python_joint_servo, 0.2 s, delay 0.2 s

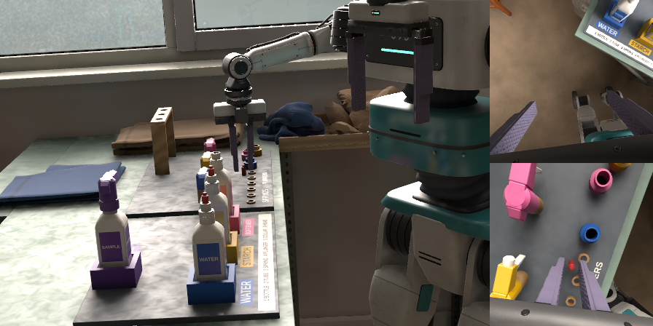R joints 101 133 -113 115 77 -80 -76, 138 -576 38, 0 0 -100, -88 48 0, 26. L joints 134 46 -105 113 -55 95 -115, 361 187 333, 0 0 -100, 0 -100 0, 128. Torso joints 393. Base. Camera 1236 1092 610, -53 -80 -27, -82 57 -6
right.servo_j([1.758, 2.314, -1.964, 2.010, 1.346, -1.397, -1.325])
right.gripper.move(0.026)
left.servo_j([2.344, 0.797, -1.830, 1.970, -0.967, 1.656, -2.012])
left.gripper.move(0.128)
torso.move(0.393)
base.move(0.000, 0.000, 0.000)

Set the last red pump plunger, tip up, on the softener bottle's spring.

right.servo_j([1.773, 2.319, -1.965, 2.011, 1.340, -1.411, -1.328])
right.gripper.move(0.007)
left.servo_j([2.345, 0.796, -1.829, 1.968, -0.965, 1.658, -2.013])
torso.move(0.392)
